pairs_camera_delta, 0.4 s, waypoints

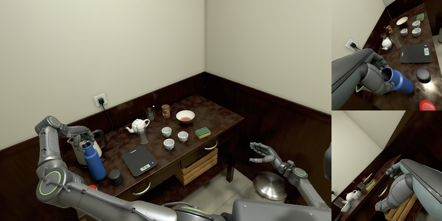R 532 255 1121, -91 -5 41, 34 -64 69, 100, tips 18 -3 148, 25 115 149, 5 114 149, -15 115 145, -33 116 126. L -427 195 989, 12 84 53, -37 53 -76, 46, tips 19 -24 148, 26 -89 149, 5 -87 149, -15 -81 144, -32 -82 130. Camera 904, -11 -84 -54

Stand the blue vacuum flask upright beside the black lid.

R: position x=+0 y=+0 z=-1 rotation rx=+0.0 ry=+0.0 rz=+0.1 grip=+1 thumb thumb_x=+0 thumb_y=+0 thumb_z=+0 index index_x=+0 index_y=+0 index_z=+0 middle middle_x=+0 middle_y=+0 middle_z=+0 ring ring_x=+0 ring_y=+0 ring_z=+0 little little_x=+0 little_y=+0 little_z=+0 | L: position x=+2 y=+12 z=+7 rotation rx=+0.0 ry=+0.0 rz=+0.2 grip=-14 thumb thumb_x=+2 thumb_y=-36 thumb_z=-11 index index_x=-2 index_y=+25 index_z=-6 middle middle_x=+1 middle_y=+14 middle_z=-4 ring ring_x=+0 ring_y=+0 ring_z=+0 little little_x=+0 little_y=+0 little_z=+0
